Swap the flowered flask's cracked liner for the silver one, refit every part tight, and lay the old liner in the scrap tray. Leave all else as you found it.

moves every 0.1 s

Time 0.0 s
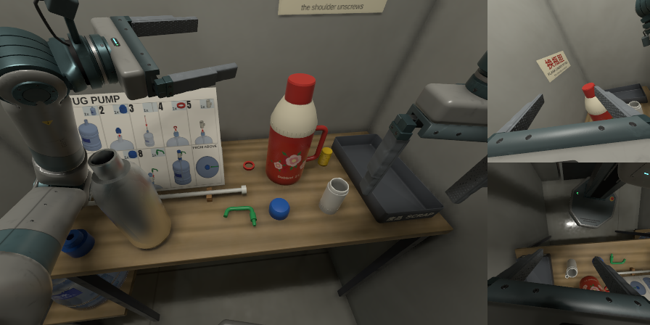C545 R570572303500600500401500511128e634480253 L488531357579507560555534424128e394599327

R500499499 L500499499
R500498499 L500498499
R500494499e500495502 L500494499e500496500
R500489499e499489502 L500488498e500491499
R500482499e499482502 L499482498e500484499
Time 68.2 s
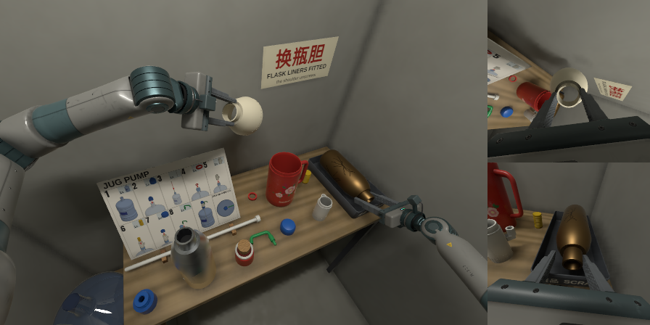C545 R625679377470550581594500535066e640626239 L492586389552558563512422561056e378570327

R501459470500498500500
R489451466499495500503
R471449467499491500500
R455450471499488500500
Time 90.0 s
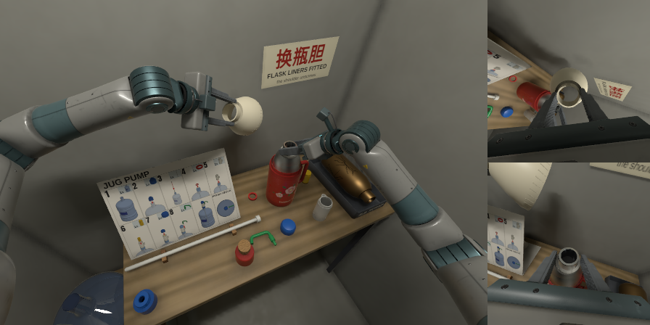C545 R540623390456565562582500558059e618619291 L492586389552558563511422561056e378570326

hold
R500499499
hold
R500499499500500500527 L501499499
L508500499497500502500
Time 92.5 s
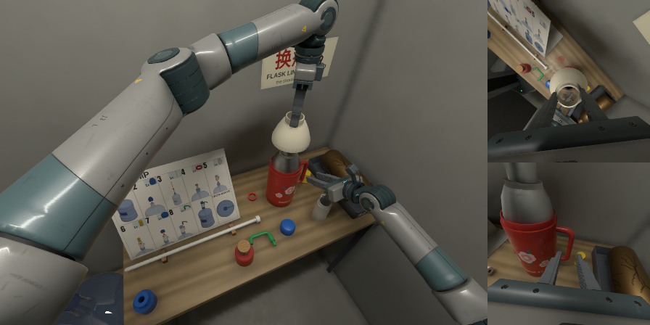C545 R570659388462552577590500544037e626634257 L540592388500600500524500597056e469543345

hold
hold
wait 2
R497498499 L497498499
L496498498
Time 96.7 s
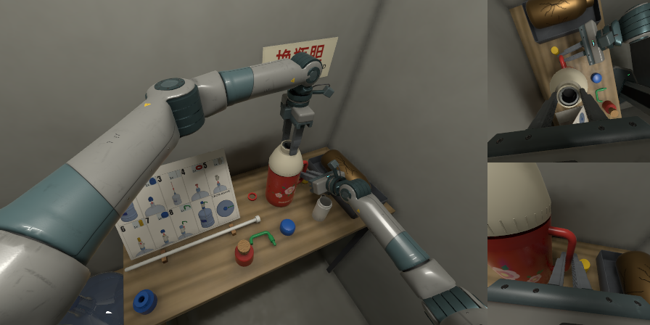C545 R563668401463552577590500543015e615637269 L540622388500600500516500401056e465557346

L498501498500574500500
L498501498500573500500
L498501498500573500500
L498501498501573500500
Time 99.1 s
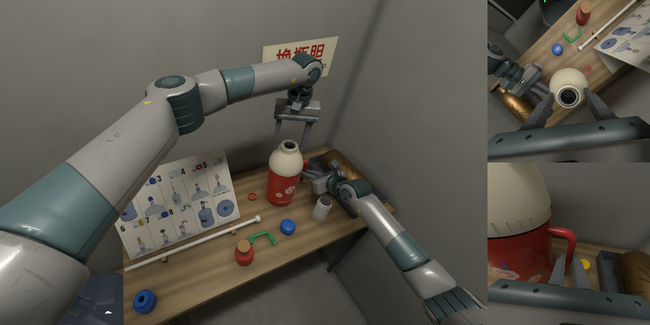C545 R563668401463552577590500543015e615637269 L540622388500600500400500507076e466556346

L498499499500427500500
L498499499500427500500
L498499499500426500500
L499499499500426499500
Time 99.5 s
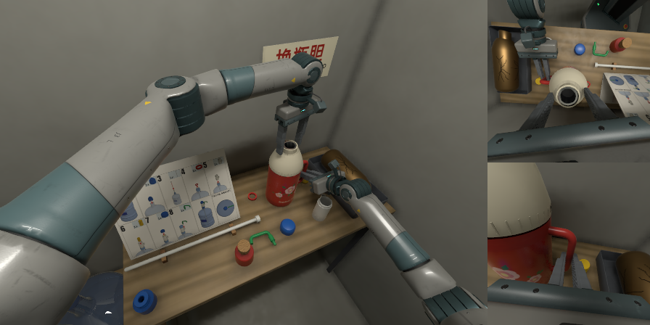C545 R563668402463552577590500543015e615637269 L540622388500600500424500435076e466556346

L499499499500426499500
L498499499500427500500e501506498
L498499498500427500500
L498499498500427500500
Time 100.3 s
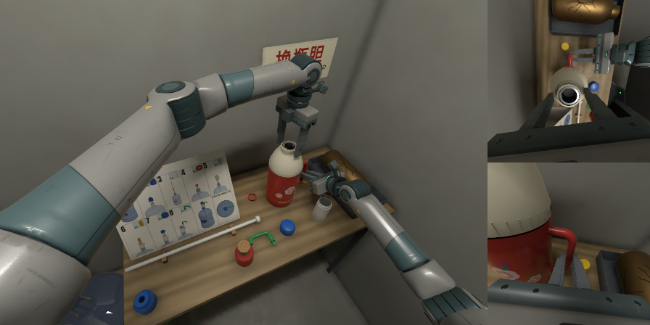C545 R563669402463552577590500543015e615637269 L540622388500600500564500424076e466558346

L498499499500427500500
L498499499500427500500
L499499499500426500500
L499499499500426500500
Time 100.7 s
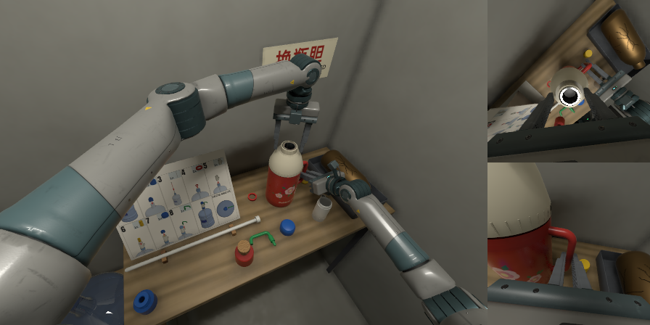C545 R563669401463552577590500543015e615637269 L540622388500600500600500491076e466559346

L499499499500426500500
L498499498500427500500
L498499498500427500500
L498499499500428500500
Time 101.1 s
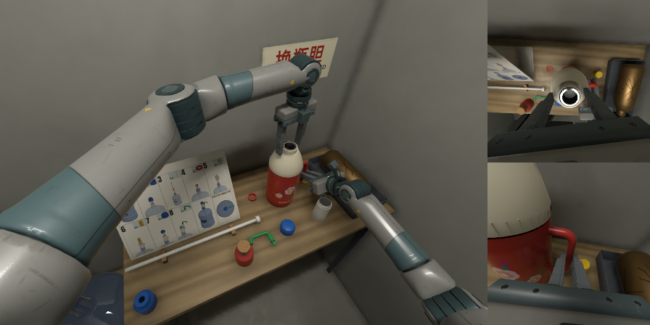C545 R563669401463552577590500543015e615637269 L540622388500600500577500563076e465560346

L498498499500432500500
L499498499500441500500
L499498498500459500500
L499499498500477500500
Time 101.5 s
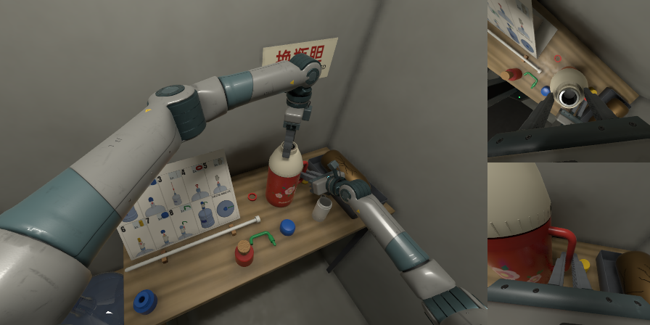C545 R563669401463552577590500543015e615637269 L540622388500600500529500596076e465560346

hold
hold
hold
hold
L498499499500500500460
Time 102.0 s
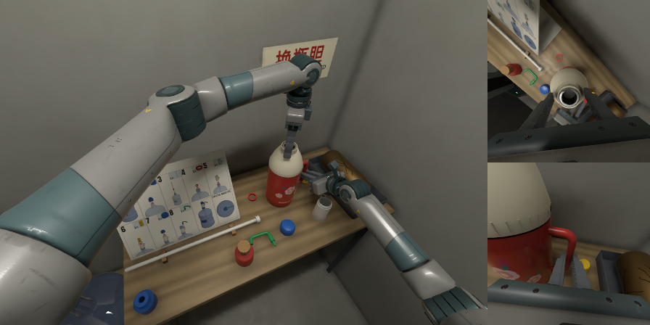C545 R563669401463552577590500543015e615637269 L540622388500600500524500597076e466560346

L498499499500500500460
L498499499500500500460
L499499499500500500490
L499499499500502500490
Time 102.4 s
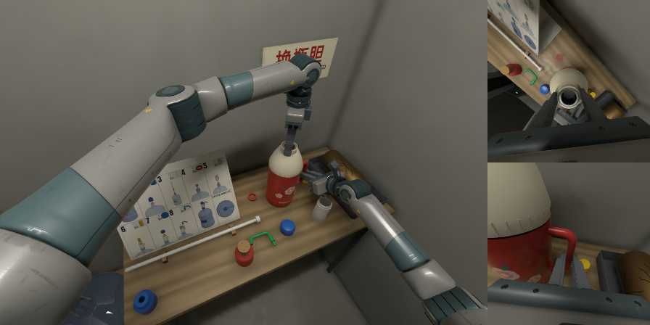C545 R563669401463552577590500543015e615637269 L540622388500600500524500597056e466560346

L499499499500512500490
L499499499500525500500
L499499498500544500500
L498499498501559500500
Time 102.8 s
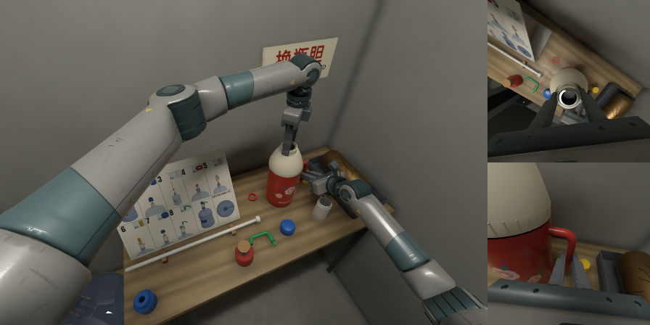C545 R563669401463552577590500543015e615637268 L540622388500600500550500586056e466560346

L498499498501570500500
L498499498500575500500
L498499498500577500500
L498500498500578500500
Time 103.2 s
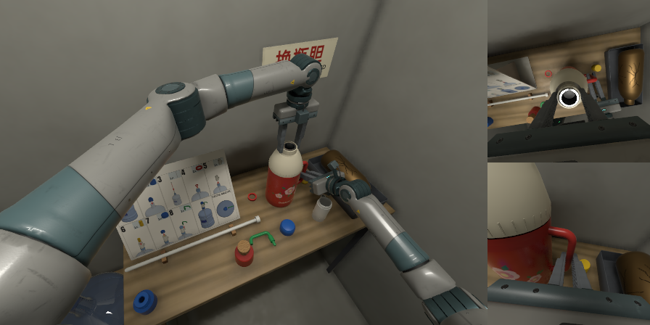C545 R563668401463552577590500544015e615637268 L540622388500600500597500526056e466559346

L498500498500578500500e502501499
L497500498500578500500
L497500498500578500500
L497500498500578500500
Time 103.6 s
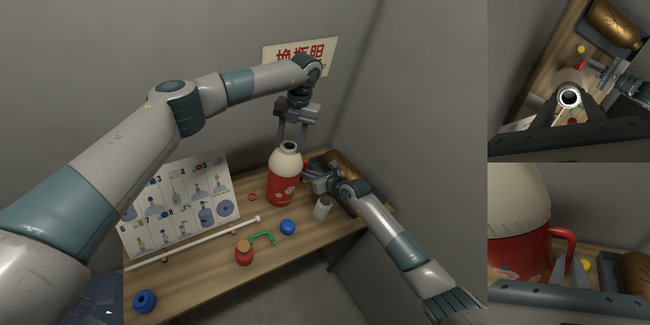C545 R563668401463552577590500544015e615637269 L540622388500600500584500446056e466558346

L497500498500578500500
L496500498500579500500
L496500499500579500500
L496500499500578500500
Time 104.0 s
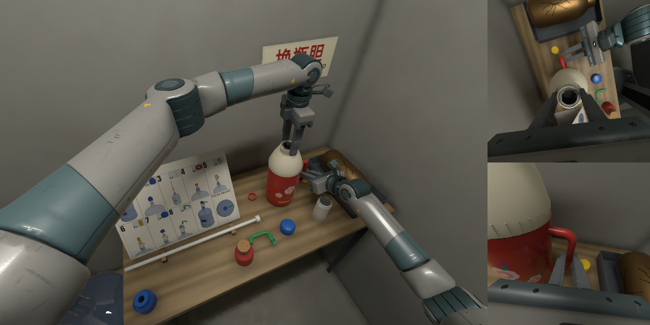C545 R563667401463552577590500543015e615637269 L540622388501600500517500401056e465557346

R500500500500500500500 L496500499500578501500
L496500499500577501500
L496500499500572501500
R499500499 L496500500500564500500
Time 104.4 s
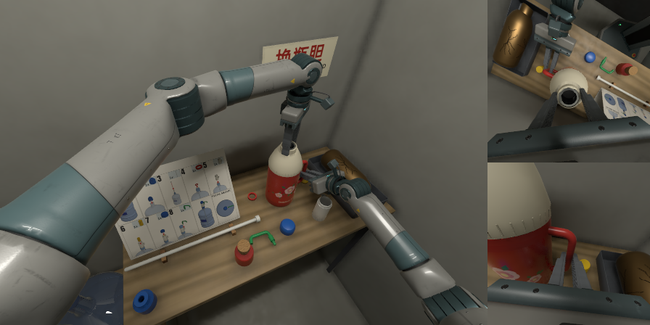C545 R563668402463552577590500543015e615637269 L540622388500600500441500419056e465556346

L496500500500555500500
R499500499 L496500500501547500500
L496500500501539500500
L497500500501533500500
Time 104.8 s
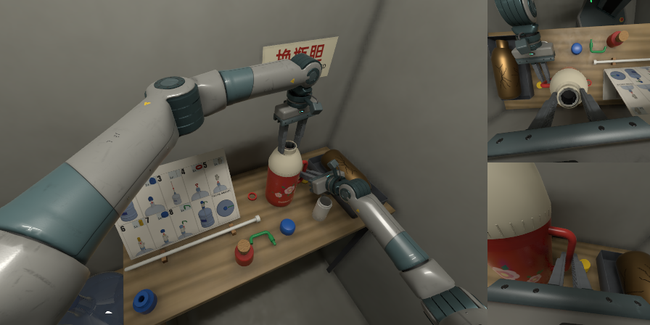C545 R563668402463552577590500543015e615637269 L540622388500600500410500456056e465556346

L497500500501528500500
L498499500500524500500
L498499499500518500500
L498499499500513500500
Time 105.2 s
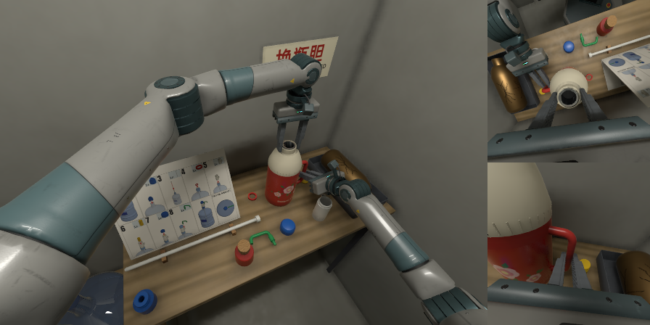C545 R563668401463552577590500543015e615637269 L540622389500600500403500478056e465556346

L499499498500509500500
L499499498500507500500
L499499498500507500500
R499499499500500500500 L499499499500500500500
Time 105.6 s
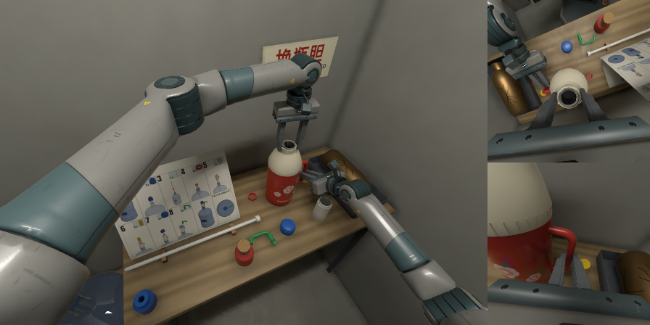C545 R563668401463552577590500543015e615637268 L540622389500600500401500483056e465556346

hold
hold
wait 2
R499499500500500500522 L498499498500499500520
hold
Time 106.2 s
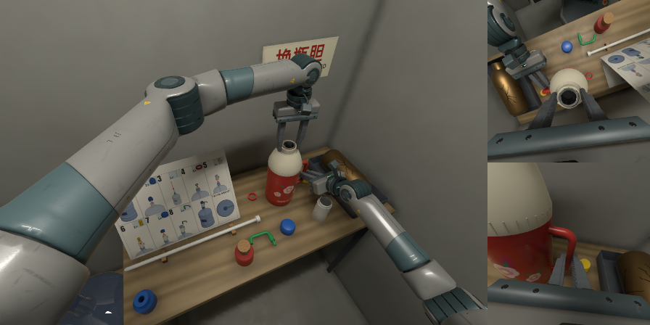C545 R563668401463552577590500543020e615637268 L540622388500600500402500482070e465556346

hold
hold
R499497498 L499498499
R502493492 L499489499
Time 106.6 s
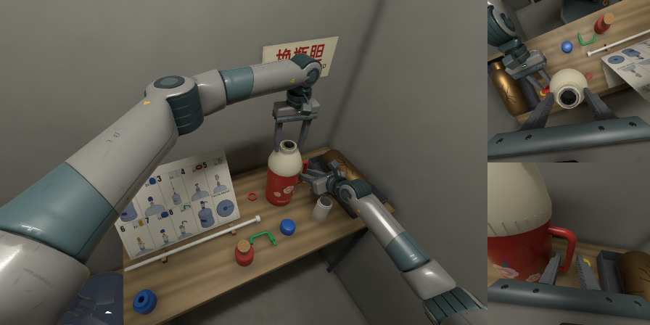C545 R563668401463552577590500543037e615637268 L540622388500600500402500482076e465556346

R506488483 L499477499
R508481468500499500503 L495463499503504500500
R508475454500496500510 L490453498506508501500
R498475443500491499500 L481457498511515501500
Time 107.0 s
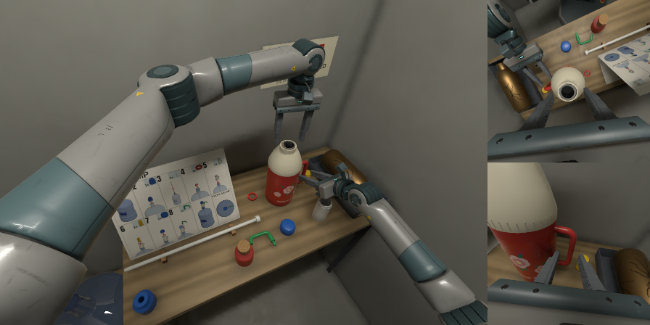C545 R566662392462552576589500545047e620636262 L539612388500600503401500486076e464551346

R484479436500485499508 L473466499515521502500
R472484432499480499500 L466478500518525502500
R465488431499477499508 L464483501519527502500
R461490431499476499500 L464485501519528503500
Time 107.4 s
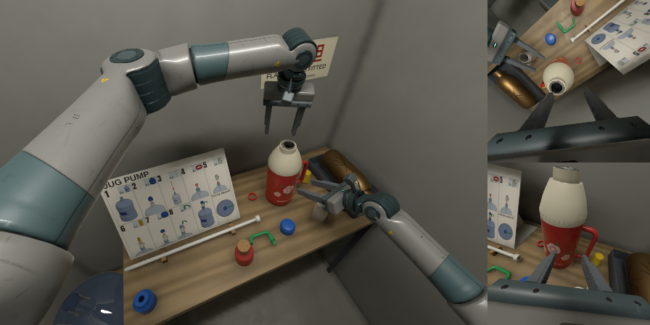C545 R559658372449553567579499561063e631631252 L529604389501597522401498512076e450544348

R459492431499475499505e529474486 L465485500520528503500
R457493431499475499500e524477491 L465485499520528503500
R454495433499475499503e518481497 L466484499520528503500
R450498436499475498500 L466484499520528503500
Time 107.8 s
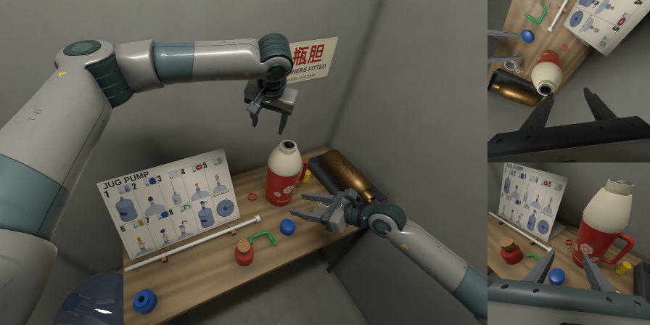C545 R546656352434555552561499579071e639624248 L519600390508591542409489539076e432541348

R446501439499474498500 L466484499520528503500
R442505444499474499500 L466485499520528503500
R440507447499474499500 L467484498520528503500
R439509451499475499500 L467484497520528503500
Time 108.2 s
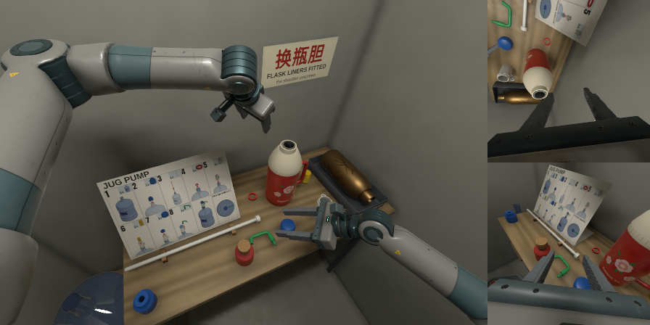C545 R529658335424556532538498592071e639624250 L509595390520580556425476561076e414539344

R440510453499476499500 L468483497520528503500
R447509460499479499500 L468483496520528502500
R458507468499484499500 L469483496520528502500
R472505479499489499500 L469484495519527502500
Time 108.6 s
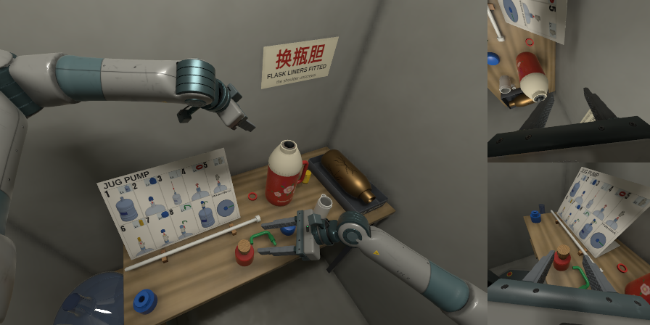C545 R514661323420557515518499598071e632629256 L500590389536568564446460574076e394541337

R485502488 L471485495518526503500
R494500494 L476486495516522502500
L482489496512517502500
L490493496508511501500
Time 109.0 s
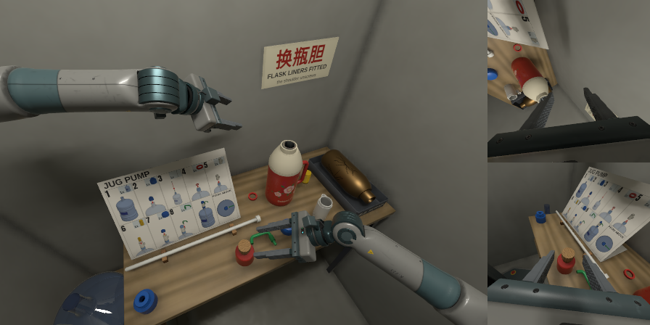C545 R511661321419558512514499599071e631630259 L493587388549559564464446576076e378544327

L495496498
hold
hold
hold
hold
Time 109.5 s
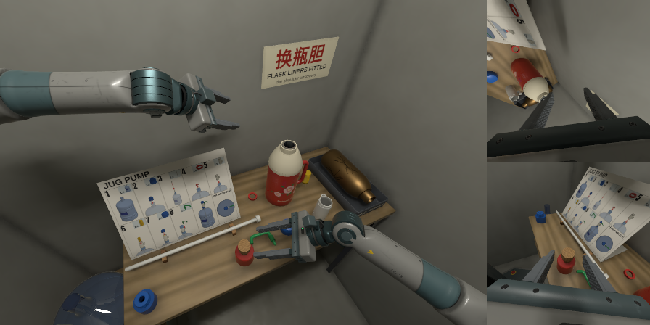C545 R511661321419558512514500599071e630630259 L492586388551557564467444576076e375544325

hold
hold
R501500499 L502499499
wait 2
R501500499
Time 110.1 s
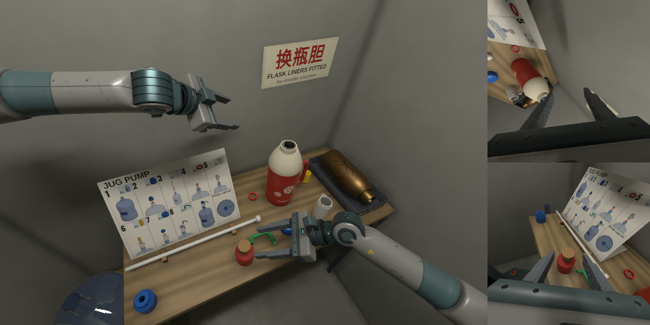C545 R511661321419558512514500599071e631630258 L492586388551557564467444576076e375544325

hold
hold
R492506499
R484513500
R474519501
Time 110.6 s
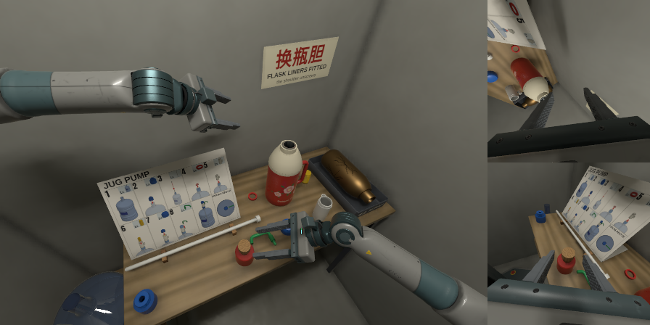C545 R510663321419558512514500599071e629631259 L492586388551557564467444576076e375544325

R470522503
R469521503
R473519503
R482513502
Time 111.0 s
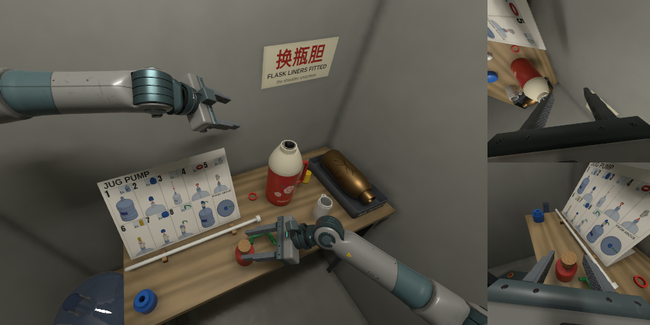C545 R501669322419558512514500599071e621637261 L492586388551557564467444576076e376544325

R490507501 L501499498
hold
hold
hold
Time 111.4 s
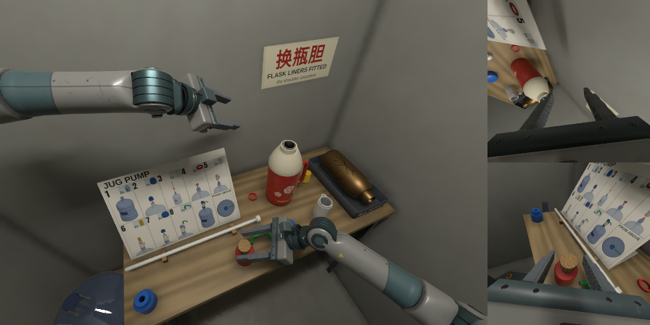C545 R498671323419558512514500599071e619639261 L493586388551557564467444576076e375544325

R501499499500500500460
R501499499500500500460
R501499499500500500460
R500499499500500500460
R500498499
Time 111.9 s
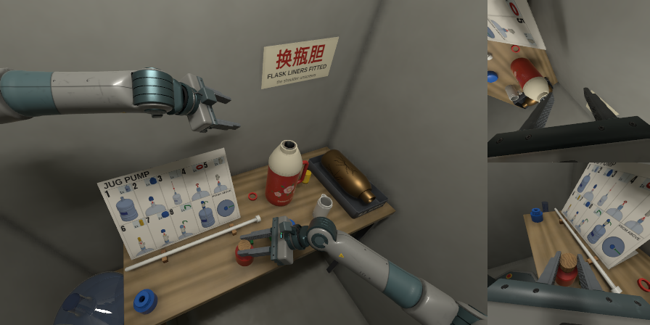C545 R498671323419558512514500599040e619638261 L493586388551557564467444576076e376544325

R500488499
R501476499
R502458502500503500500
R504443505500505500500
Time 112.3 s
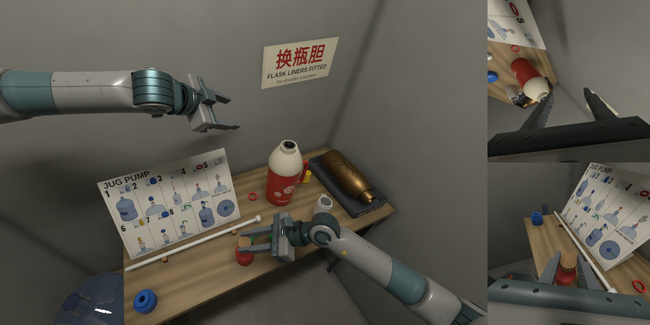C545 R499664323420558513516500599040e619637263 L493586388551557564467444576076e376544325

R506433510500509500500
R508429513500511500500
R509428515500513500500
R509428516500514501500
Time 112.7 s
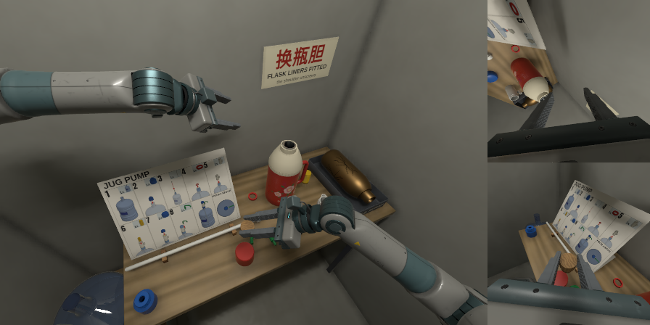C545 R501643328422558522527500596040e620634268 L493586388551557564467444576076e375544325

R510427517500515501500
R511428518500515501500
R514430523501516500500
R517434529501516500500
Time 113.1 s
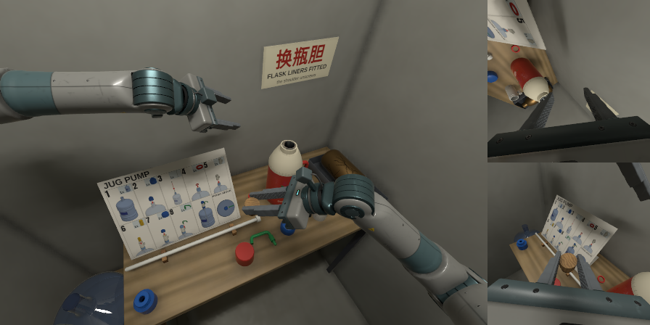C545 R505621334426558534542500591040e618630278 L493586388551557564467444576076e376544325

R523441538500517500500
R528450546500517500500
R532462554500517500500
R536472559500517500500
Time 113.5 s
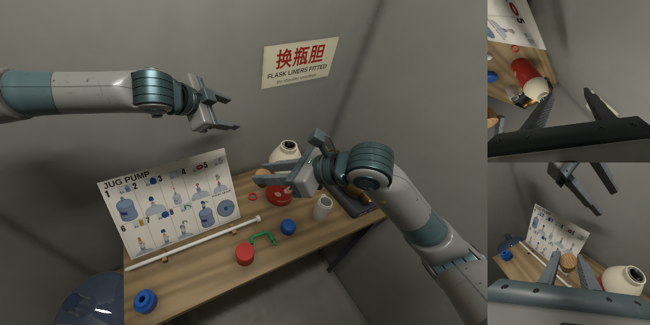C545 R513606348433558547558500582040e618621289 L493586388551557564467444576076e376544325

R538482563500516500500
R540489564501516500500
R540494565501515500500
R540497565501515500500
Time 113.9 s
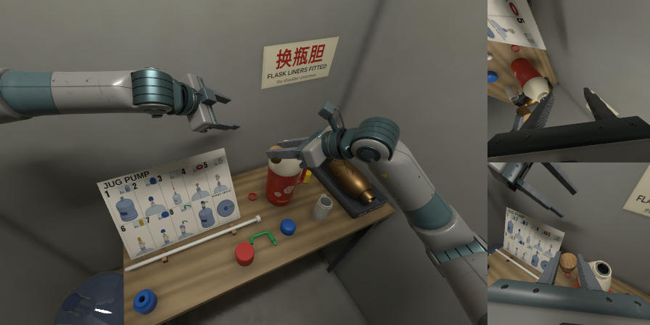C545 R525603368442558557570500571040e619617293 L493586388551557564467444576076e375544325

R539501564501515500500
R538505561501515500500
R532507552501513500500
R526507540501510500500
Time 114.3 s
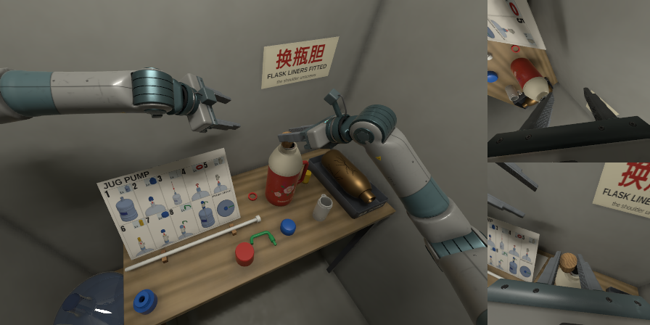C545 R536604387450558565580500561040e619615295 L493586388551557564467444576076e375544325

R516505525
R509503512500504500500
hold
hold
